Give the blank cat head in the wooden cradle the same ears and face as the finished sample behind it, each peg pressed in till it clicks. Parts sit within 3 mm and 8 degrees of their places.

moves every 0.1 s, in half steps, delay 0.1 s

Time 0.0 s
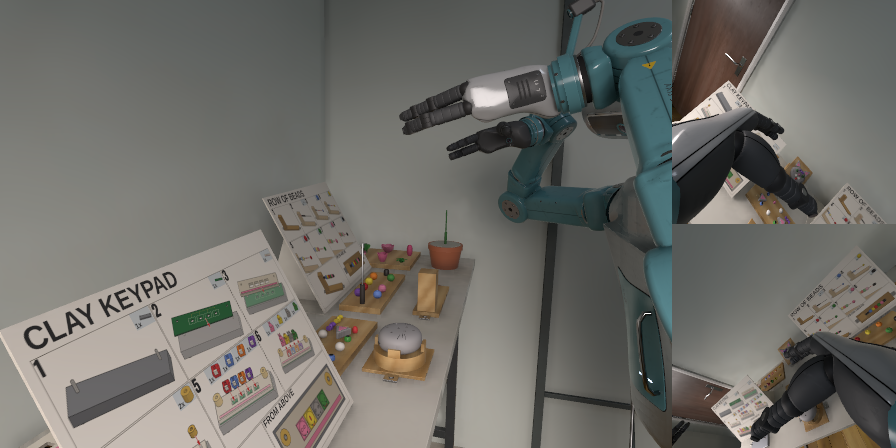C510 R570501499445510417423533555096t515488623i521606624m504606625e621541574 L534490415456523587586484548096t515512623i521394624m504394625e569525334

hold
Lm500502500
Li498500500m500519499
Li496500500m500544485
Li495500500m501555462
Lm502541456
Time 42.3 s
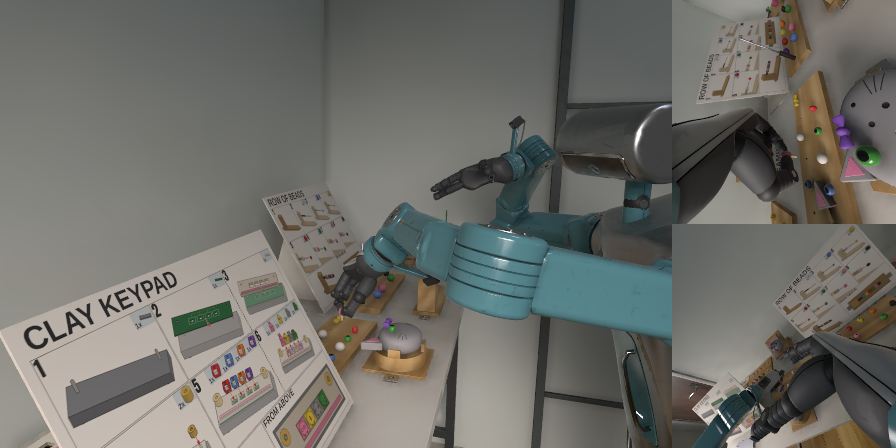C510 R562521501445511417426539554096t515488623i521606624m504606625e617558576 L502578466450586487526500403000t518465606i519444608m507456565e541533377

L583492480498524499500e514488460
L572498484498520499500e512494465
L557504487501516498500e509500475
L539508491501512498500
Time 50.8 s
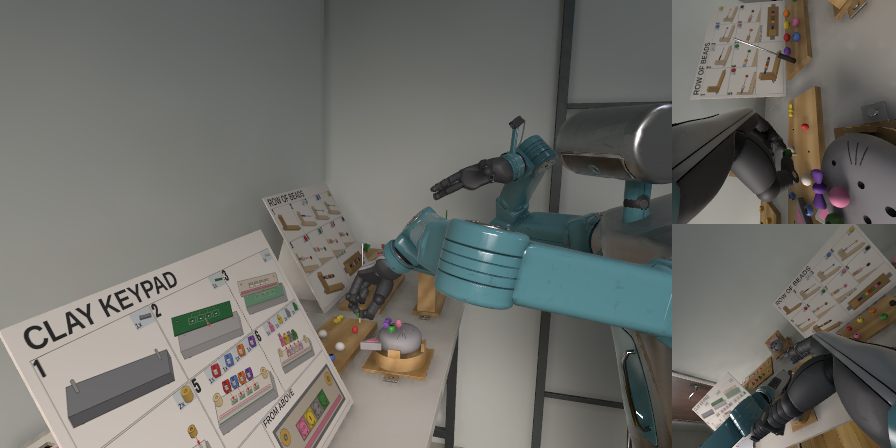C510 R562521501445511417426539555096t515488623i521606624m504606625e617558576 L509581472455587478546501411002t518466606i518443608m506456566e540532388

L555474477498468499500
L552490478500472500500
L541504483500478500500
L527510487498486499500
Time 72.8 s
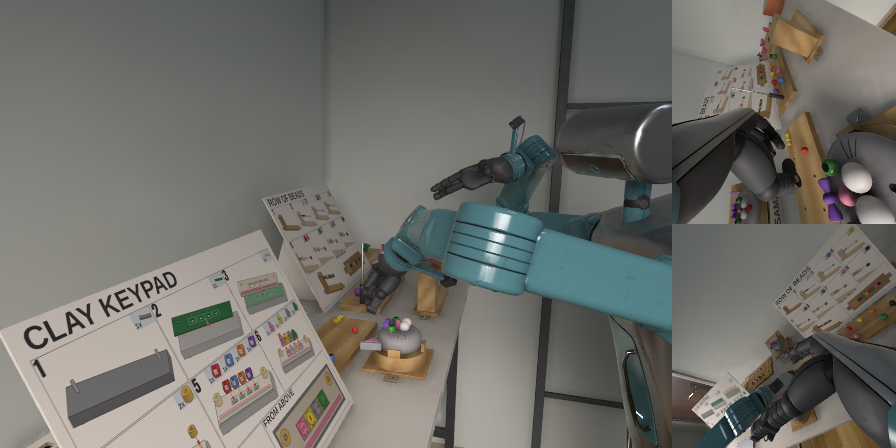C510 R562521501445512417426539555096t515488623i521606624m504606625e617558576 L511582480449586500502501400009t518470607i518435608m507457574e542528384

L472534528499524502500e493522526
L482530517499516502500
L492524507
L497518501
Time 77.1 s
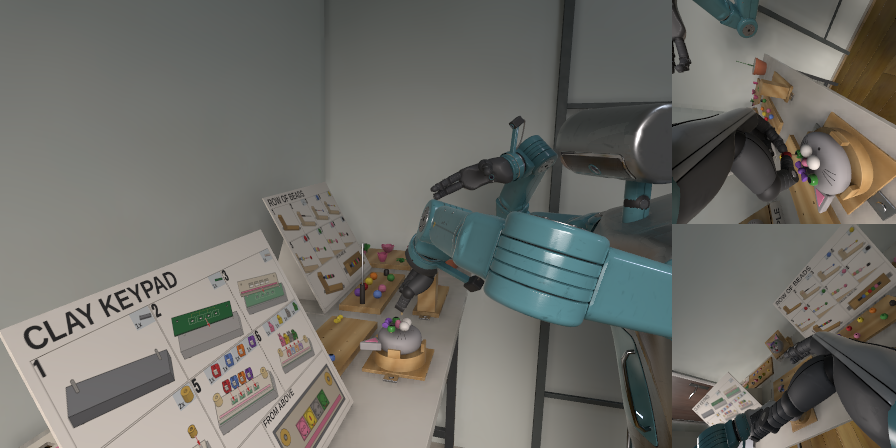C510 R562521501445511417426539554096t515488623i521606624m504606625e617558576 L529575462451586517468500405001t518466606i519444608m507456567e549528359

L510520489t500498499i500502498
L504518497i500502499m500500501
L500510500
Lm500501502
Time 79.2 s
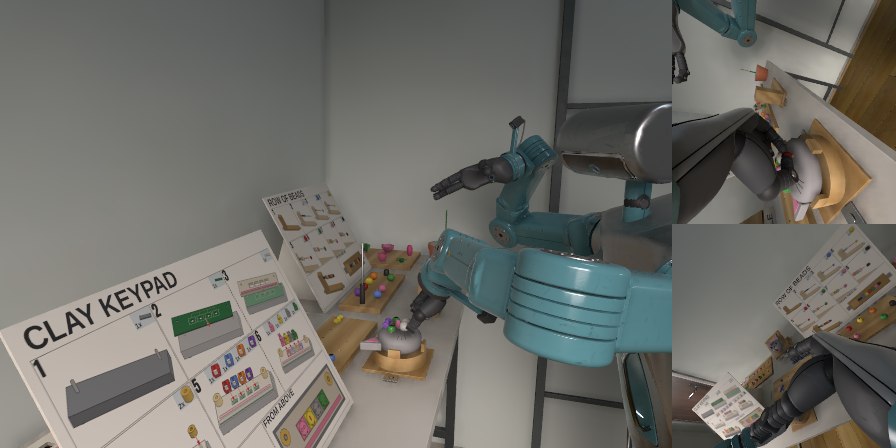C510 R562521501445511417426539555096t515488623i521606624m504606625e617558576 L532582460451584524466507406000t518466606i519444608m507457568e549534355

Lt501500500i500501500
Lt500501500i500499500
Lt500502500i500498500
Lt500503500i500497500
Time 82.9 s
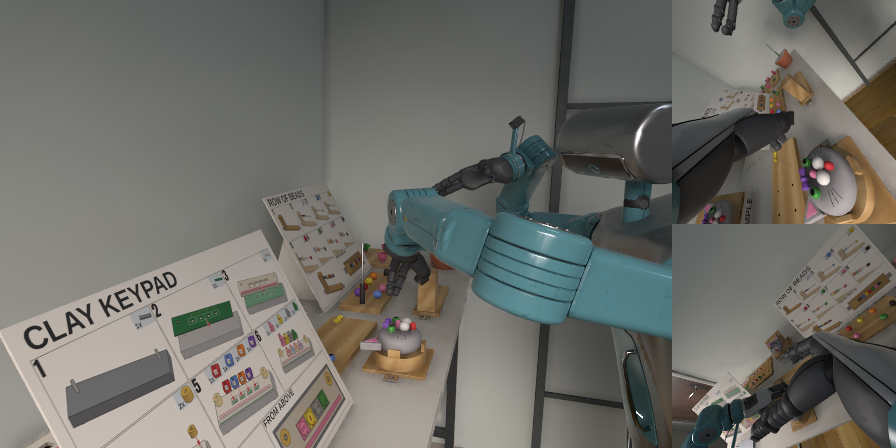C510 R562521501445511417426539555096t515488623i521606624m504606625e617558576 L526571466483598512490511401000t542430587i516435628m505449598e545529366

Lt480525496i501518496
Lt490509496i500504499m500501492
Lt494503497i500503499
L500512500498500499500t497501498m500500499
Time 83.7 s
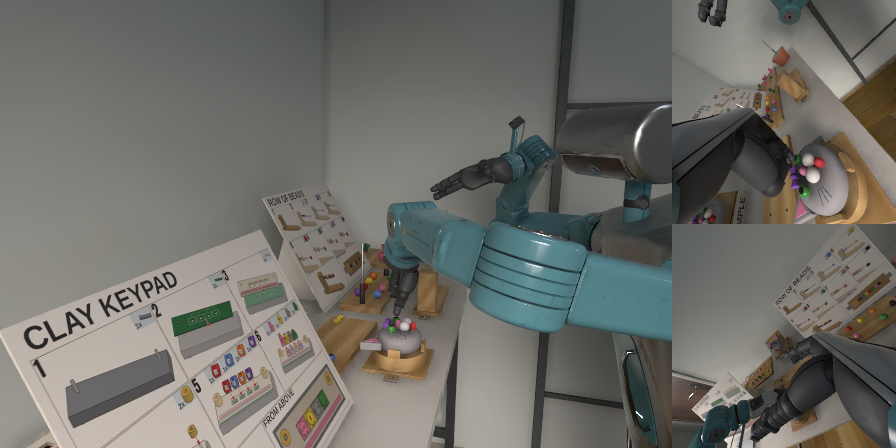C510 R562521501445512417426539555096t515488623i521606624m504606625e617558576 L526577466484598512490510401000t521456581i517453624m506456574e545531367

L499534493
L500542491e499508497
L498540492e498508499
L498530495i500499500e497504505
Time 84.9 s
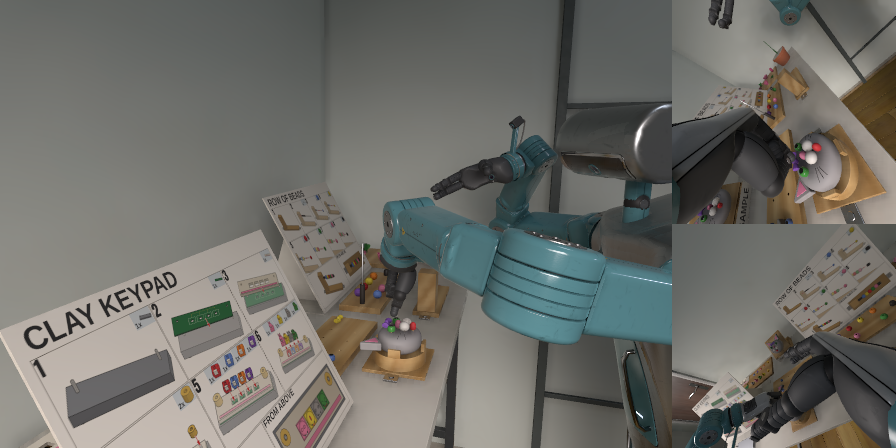C510 R562521501445511417426539555096t515488623i521606624m504606625e617558576 L523574459484598512490510401000t521456581i517453624m506456574e547532362

L495514484
L497518496
L500514500
L501518498e500500500
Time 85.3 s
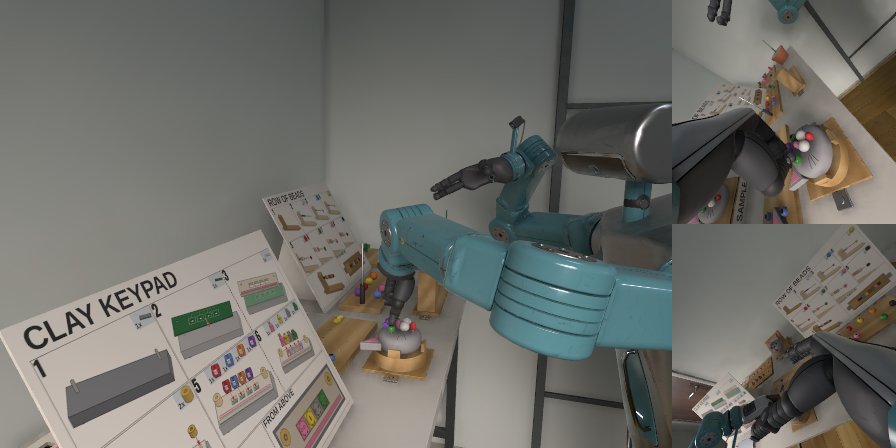C510 R562521501445511417426539555096t515488623i521606624m504606625e617558576 L523577456484598512490510401000t521456581i517453624m506456574e547534358

L499532493e501508494
L498538492e500510496
L496538491e498512499
L496526495
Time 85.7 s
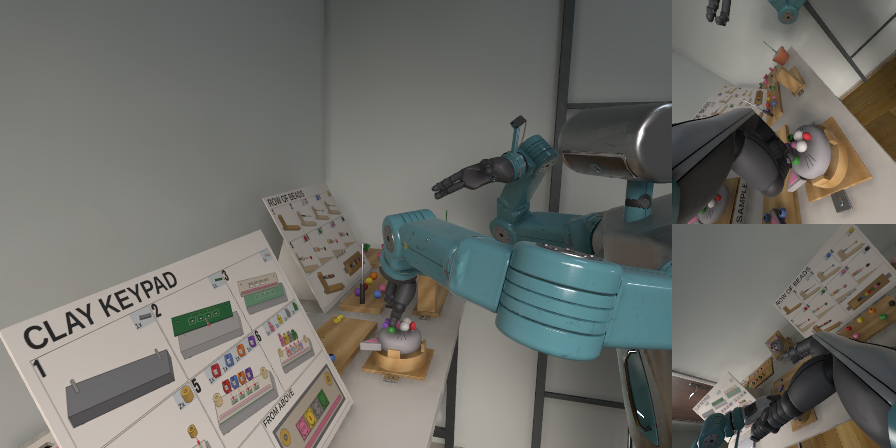C510 R563521501445511417426538555096t515488623i521606624m504606625e617558576 L523578456483597514490512401000t521456581i517451625m506456574e548534357

L496506498
L496490503
L496480507
L495478518i500501500
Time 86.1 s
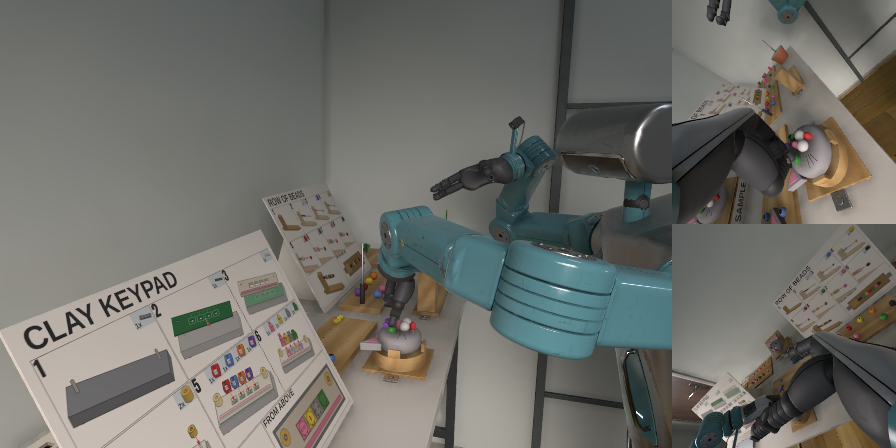C510 R562521501445512417426539555096t515488623i521606624m504606625e617558576 L523576456484598512490510401000t521456581i517452625m506456574e548534358

L493486530
L492496532
L496500520i500499500
hold
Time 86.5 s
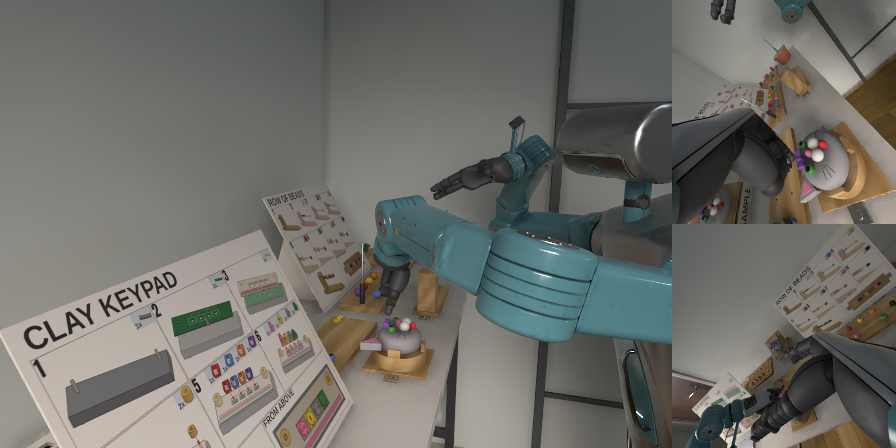C510 R562521501445511417426539555096t515488623i521606624m504606625e617558576 L521574462484598511490510401000t521456581i517453624m506456574e545532364

hold
L500500500
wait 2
L498510499
L498518499
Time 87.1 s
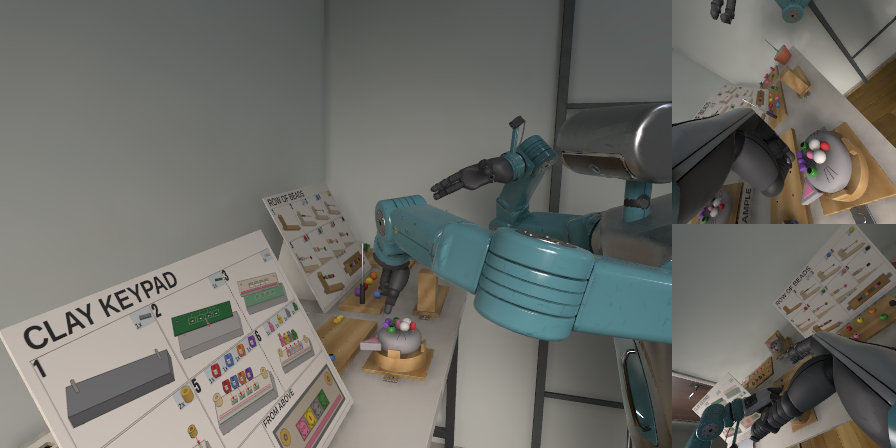C510 R563521501445511417426539555096t515488623i521606624m504606625e617558576 L521574462484598512490510401000t521456581i517452624m506456574e545532364

L499518497
L499514497e501498498
L500524496i499497501
L499538493i499497501
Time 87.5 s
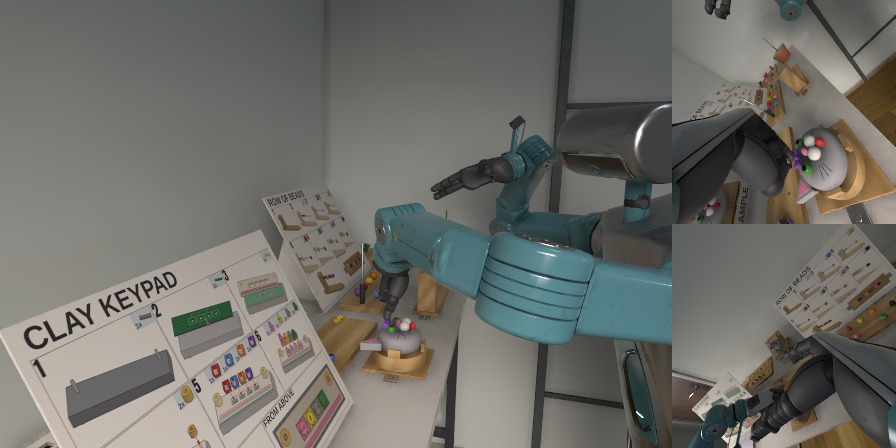C510 R563521501445511417426539555096t515488623i521606624m504606625e617558576 L521577462483598512490511401000t521456581i517451625m506456574e545533364

L498536490
L498532492
L498514499i500499500
L499496502i500501500
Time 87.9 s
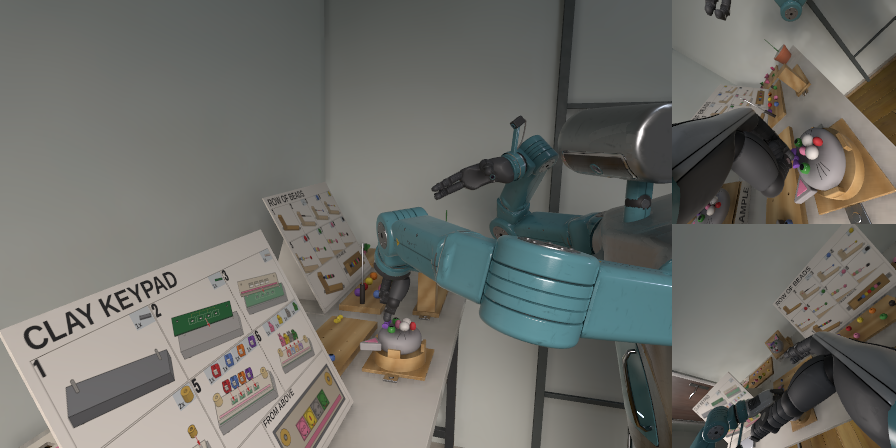C510 R563521501445511417426539555096t515488623i521606624m504606625e617558576 L521577461483598514490512401000t521456581i517449625m506456574e546534363

L502484501
L507478499i500502500
L519484494i501504499
L528494490i500503499
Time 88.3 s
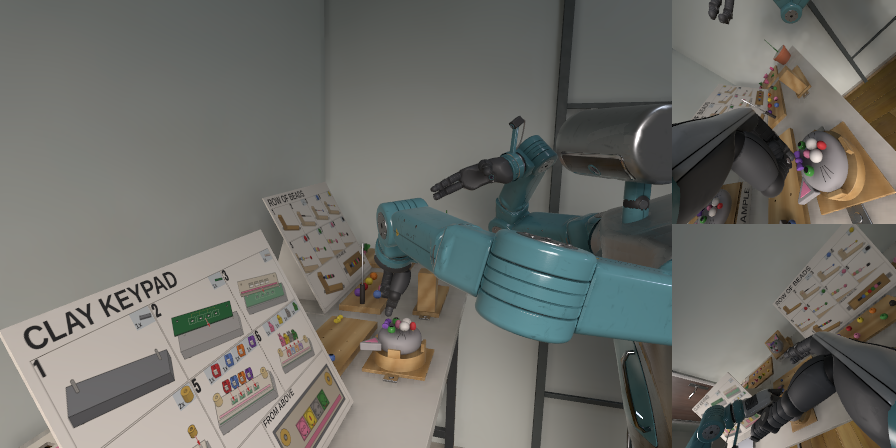C510 R562521501445511417426539555096t515488623i521606624m504606625e616558576 L523574461484598512490510401000t521456581i517451625m506456574e546532363

L522498493i500501500
L511500497
Le503492499
hold
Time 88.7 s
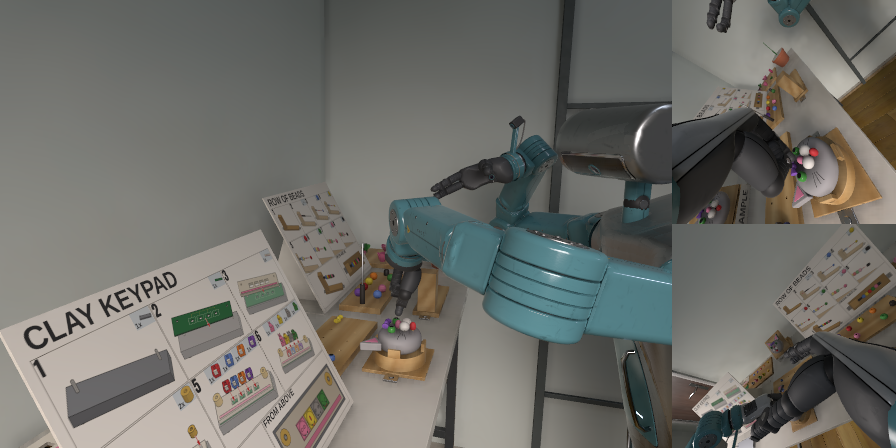C510 R562521501445511417426539555096t515488623i521606624m504606625e617558576 L526574460484598512490510401000t521456581i517452624m506456574e547532361

hold
hold
L499506502
L499512502
L500514500
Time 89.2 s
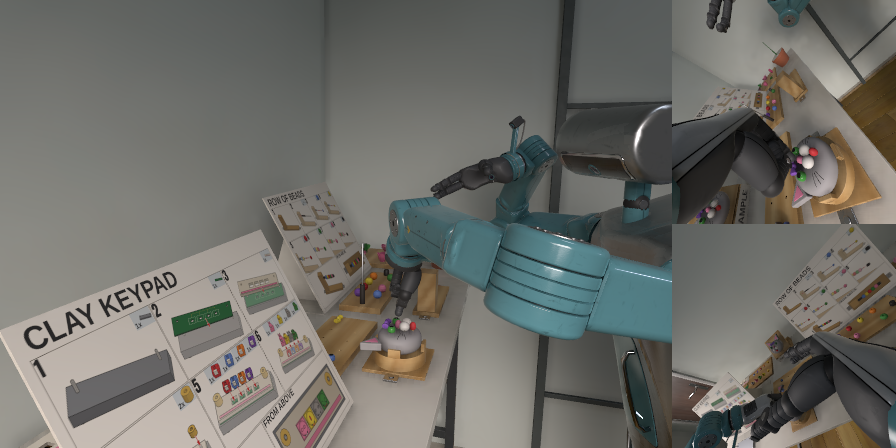C510 R562521501445511417426539555096t515488623i521606624m504606625e616558576 L526575460484598512490510401000t521456581i517452625m506456574e547531361

L501514498
L500524496
L499536493
L498536492
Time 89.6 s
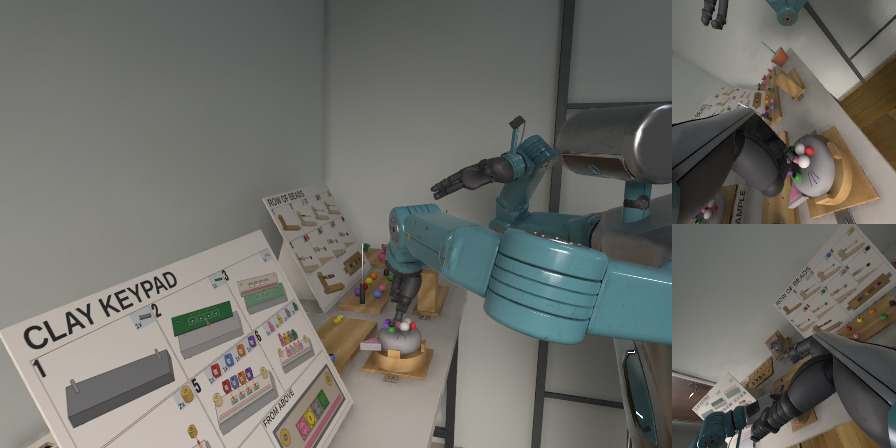C510 R563521501445511417426539555096t515488623i521606624m504606625e617558576 L526577460483598512490511401000t521456581i517451625m506456574e547532361

L498532492i500502499
L497514496
L498496499
L500486500i501504499
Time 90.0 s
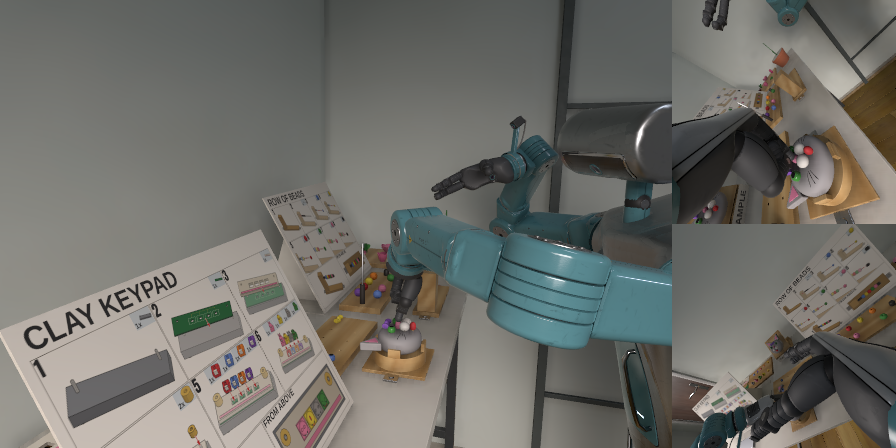C510 R563521501445511417426539555096t515488623i521606624m504606625e617558576 L526577460484598513490511401000t521456581i517450625m506456574e547532361

L503482495
L509486487
L513496480i499500500e512490481
L510504485i500499500e509496482
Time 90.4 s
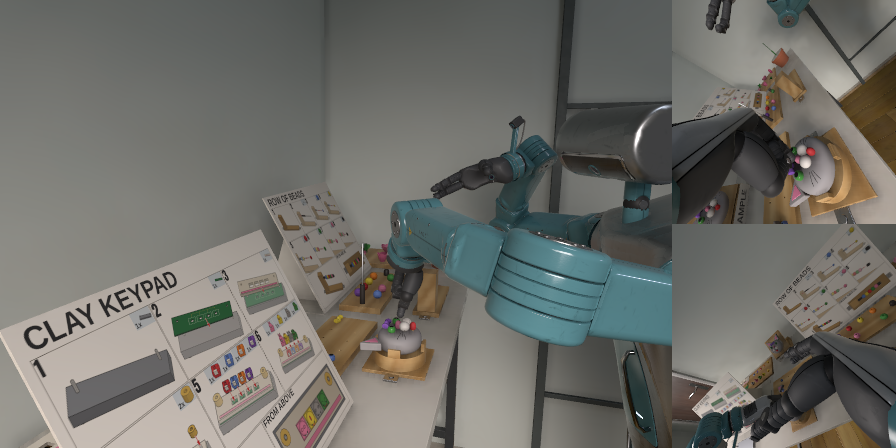C510 R562521501445511417426539555096t515488623i521606624m504606625e616558576 L527574458484598512490510401000t521456581i518453624m506456574e548531359

L506508494i500499500
L501510498
L500512500
L499524497
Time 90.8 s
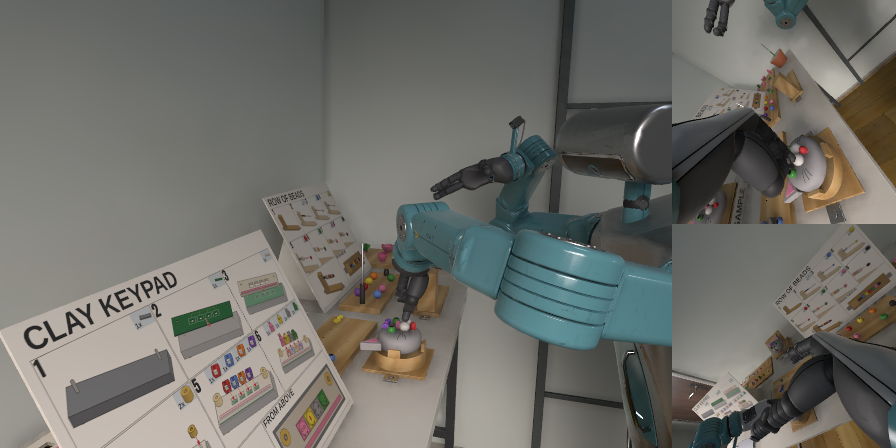C510 R562521501445511417426539555096t515488623i521606624m504606625e616558576 L528576457484598512490510401000t521456580i518454624m506456574e548532358

L499538493i499498501
L498538492
L497536494
L496518498i499497501
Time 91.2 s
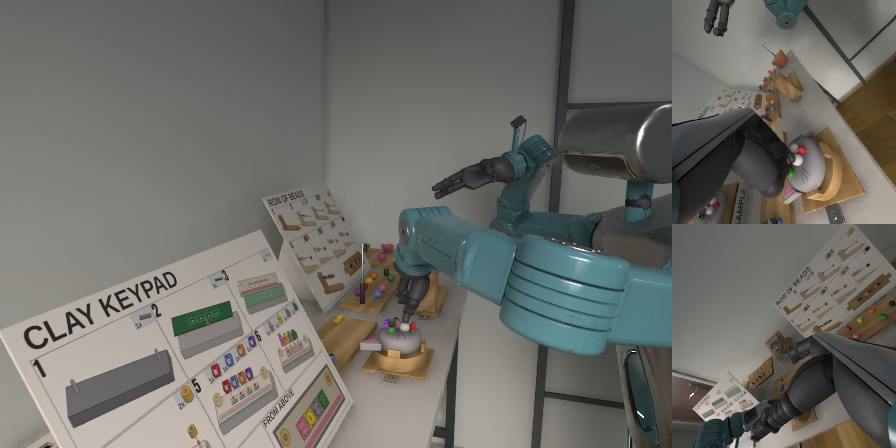C510 R563521501445511417426538555096t515488623i521606624m504606625e617558576 L529576457483597514490512401000t521456580i518454624m506456574e549533357

L497500501i499496501
L500492504
L502488510
L508490520e498480517
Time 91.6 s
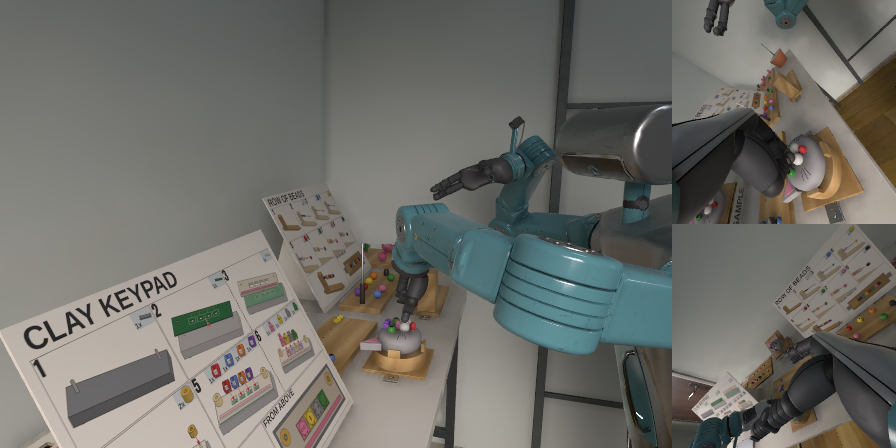C510 R562521501445512417426539555096t515488623i521606624m504606625e616558576 L528575457484598512490510401000t521456580i517453624m506456574e548532358

L510498528i500498501e495482522
L507504522
L502508508i500499500
L500510500
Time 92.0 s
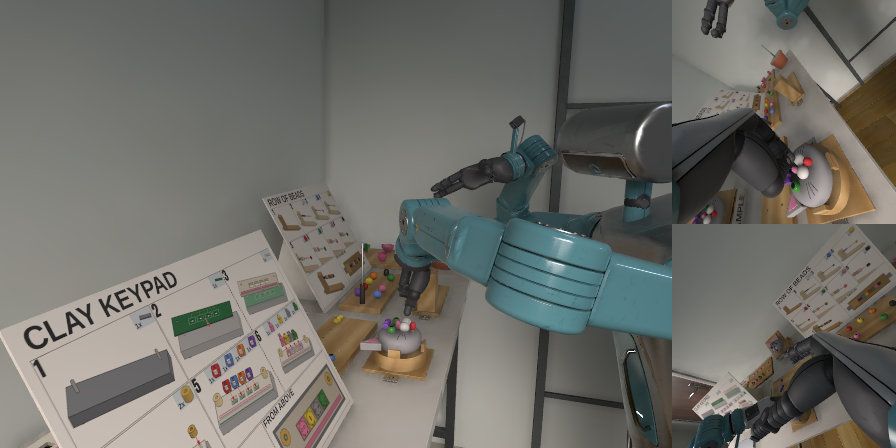C510 R563521501445511417426539555096t515488623i521606624m504606625e617558576 L530575461484598511490510401000t521456580i517452625m506456574e547530362

L501512498
L500524496i500499501
L499538493i499498501
L498540492
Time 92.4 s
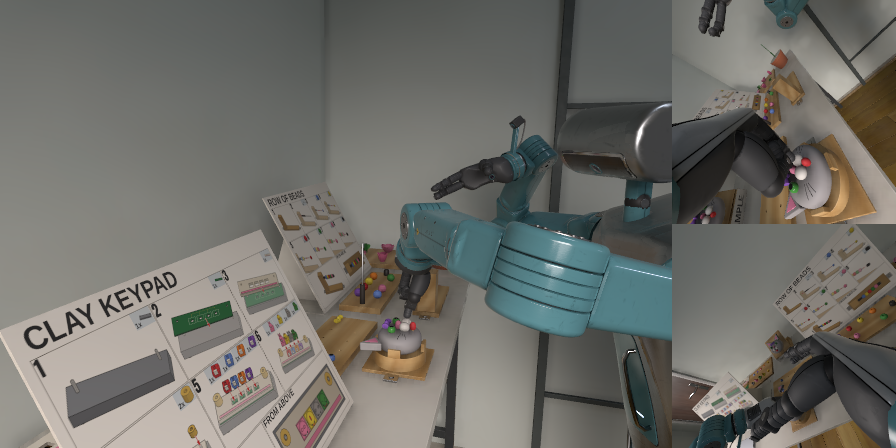C510 R563521501445511417426539555096t515488623i521606624m504606625e617558576 L530576461483598513490512401000t521456580i517453624m506456574e547531361

L498536492i500499501
L497518496
L497500501
L500492500i500499500
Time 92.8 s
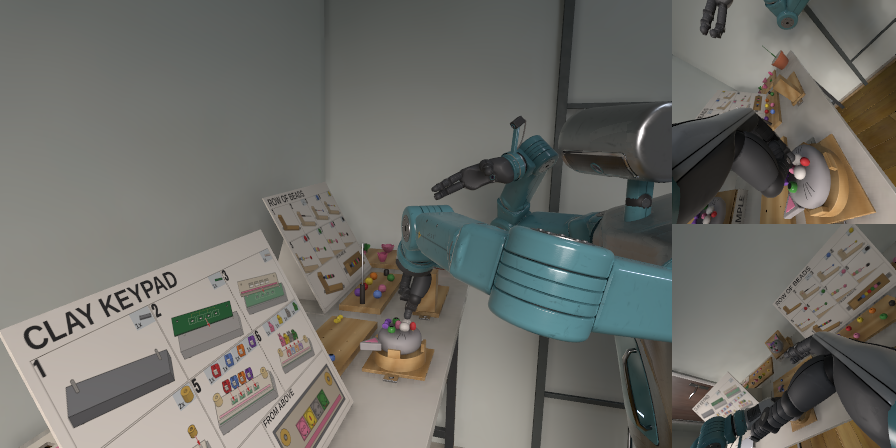C510 R563521501445512417426539555096t515488623i521606624m504606625e617558576 L530576461483598513490511401000t521456580i517452624m506456574e547531361

L503488495
L510490485i500501500
L515498481i500503499
L510506485i500502500
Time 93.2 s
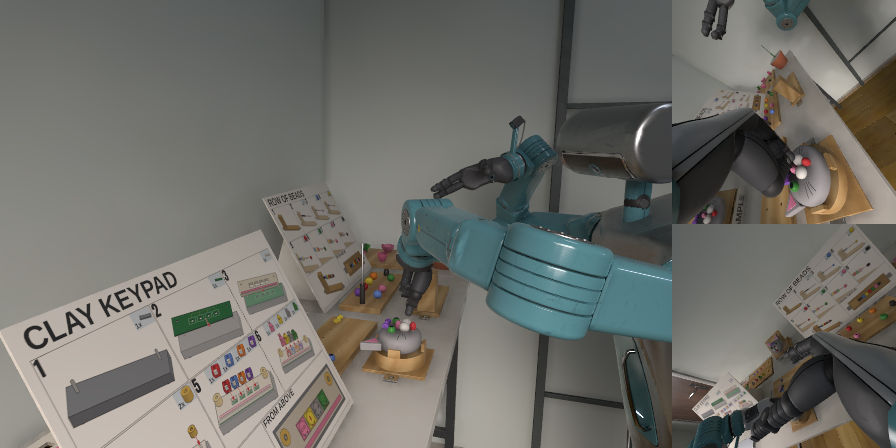C510 R563521501445511417426539555096t515488623i521606624m504606625e617558576 L531574459484598512490510401000t521456580i517452625m506456574e548530359

L506512494i500499500
L501512498
L498514499e501498498
L499524497i500498501
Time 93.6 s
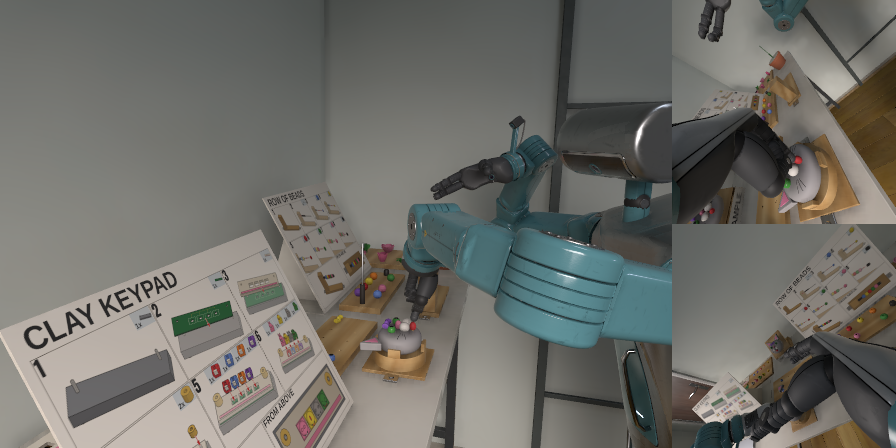C510 R562521501445511417426539555096t515488623i521606624m504606625e617558576 L532576458484598512490510401000t521456580i518454624m506456574e549531358

L499536493i500498501
L498538492
L498534495i499497501
L498518499i499497501
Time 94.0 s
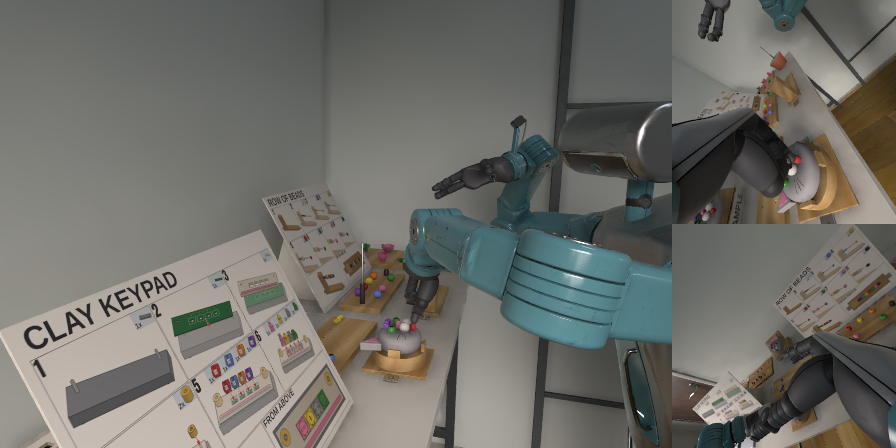C510 R563521501445511417426538555096t515488623i521606624m504606625e617558576 L533577458482597514490512401000t521456580i518454624m506456574e549531357

L497498501
L491490504i499497501
L485484508i499497501
L474486511i500499500
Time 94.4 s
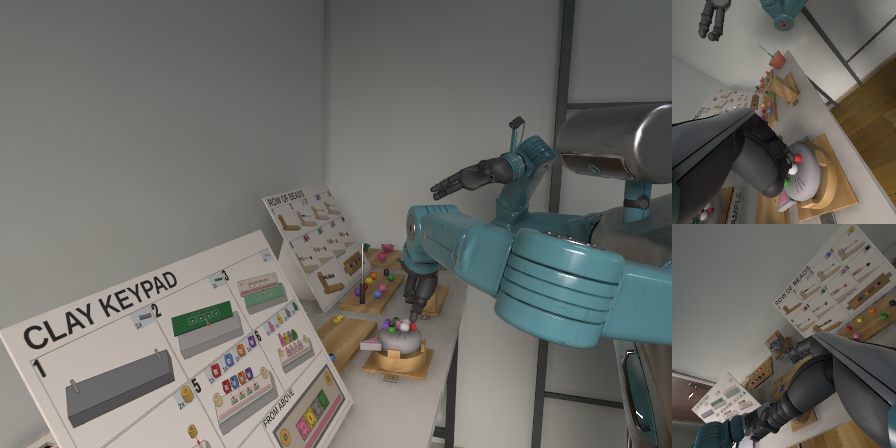C510 R562521501445512417426539555096t515488623i521606624m504606625e617558576 L531575458484598512490510401000t521456580i517451625m506456574e548531359

L461494513i500501500
L456500515e491498522
L459500512e491500522
L475498509
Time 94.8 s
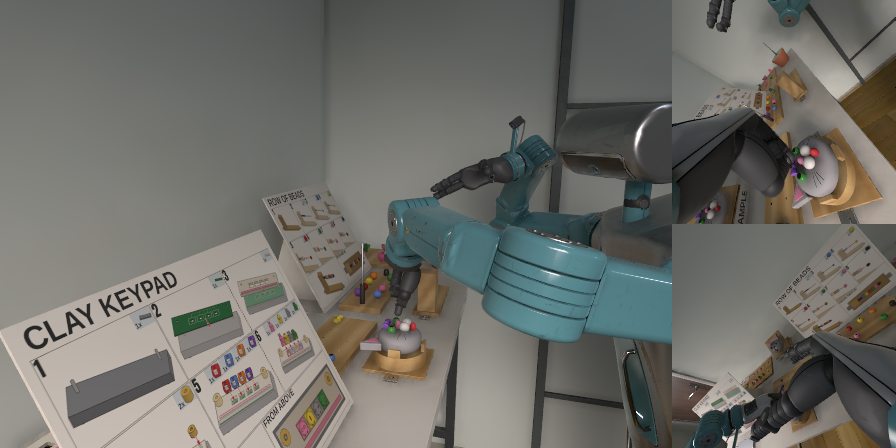C510 R562521501445512417426539555096t515488623i521606624m504606625e617558576 L525574460484598511490510401000t521456580i517451625m506456574e546531362

L489500503
L497500501
hold
hold
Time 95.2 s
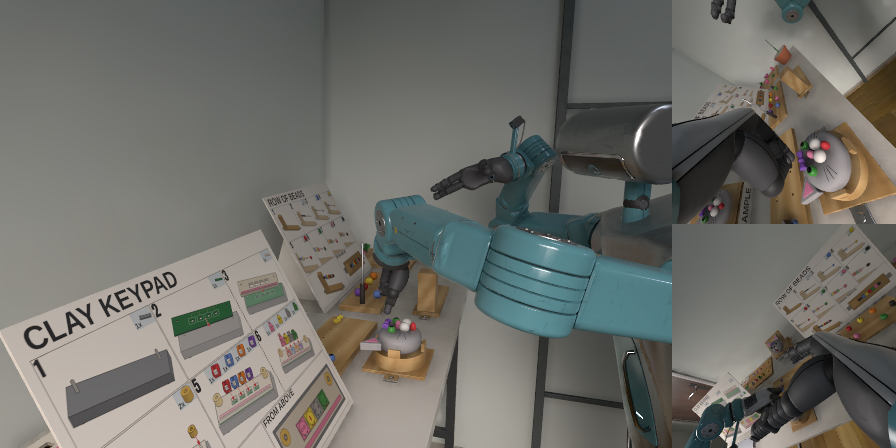C510 R562521501445511417426539555096t515488623i521606624m504606625e616558576 L521574462484598512490510401000t521456580i517452625m506456574e546531364

L500500500
Lt499500508i499492502
Lt498509529i498473504
Lt495533542i498458502
Lt495551534i499456498
Lt496545515i500467495
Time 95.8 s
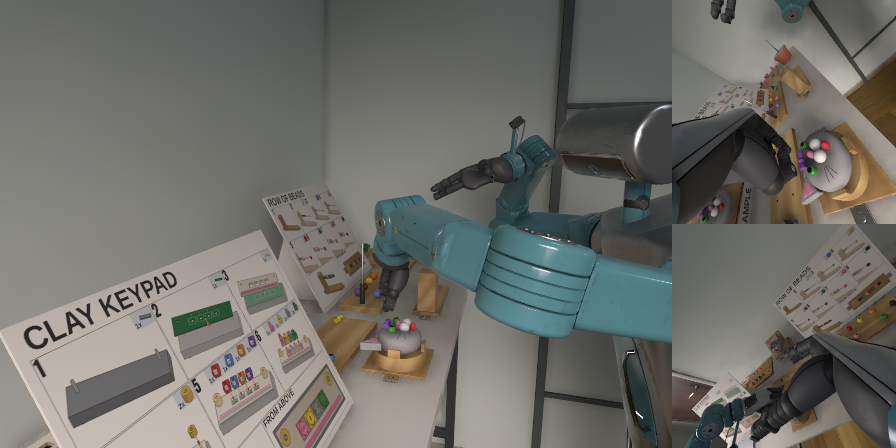C510 R562521501445511417426539555096t515488623i521606624m504606625e616558576 L521574462484598512490510401007t519464609i515427629m506456574e546531364

Lt498528501
Lt499512498
hold
hold
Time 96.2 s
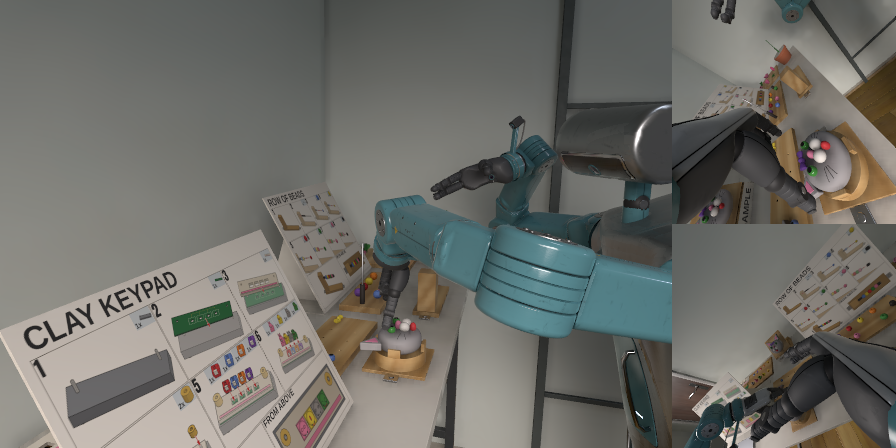C510 R562521501445511417426539555096t515488623i521606624m504606625e616558576 L521574462484598512490510401070t515511623i515395624m506456574e546531364

hold
hold
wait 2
L490500497501486498500t500491502i500510502
L479500493500472496500t500485502i500515502
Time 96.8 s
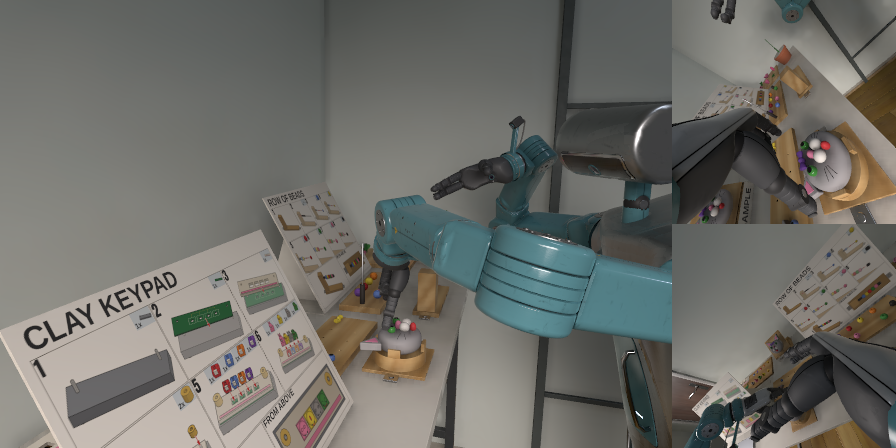C510 R562521501445511417426539555096t515488623i521606624m504606625e617558576 L520574461484598511494510401069t515510624i515397624m506456574e546531364

L472500492500464496500t500485501i500515501
L471500491501462494500t500490500i500511500
L472500492501460494500t500492499i500510499e507478499
L471500491502460496500t500490500i500511500e509474500
